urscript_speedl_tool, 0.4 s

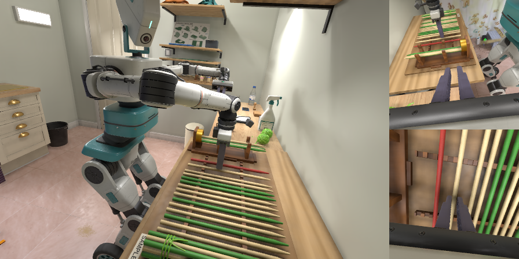R 137 411 648, -1 100 0, -21 0 -98, 13. L 166 250 1081, -18 58 -80, -97 0 22, 16. Base. Camera 467, 3 38 93, 100 -8 0

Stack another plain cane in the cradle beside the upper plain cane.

speedl(in_tool([0.030, 0.000, 0.045, 0.00, 0.00, 0.00]), a=5) # right
rq_move(228) # right
speedl(in_tool([0.000, 0.000, 0.000, 0.00, 0.00, 0.00]), a=5) # left
rq_move(223) # left
set_base([0.000, 0.000, 0.000])
